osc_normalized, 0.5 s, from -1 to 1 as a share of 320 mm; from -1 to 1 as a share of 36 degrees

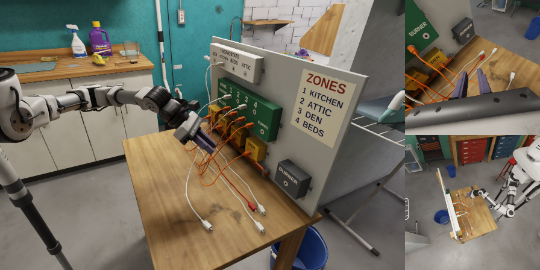R 751 -100 189, 59 -47 -66, -62 -78 -1, 22. Base. Camera 494 -615 585, 34 78 -52, 91 -40 0

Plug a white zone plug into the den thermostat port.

[-0.165, -0.190, -0.182, -0.004, -0.009, -0.543, 0.60, 0.000, 0.000, 0.000]
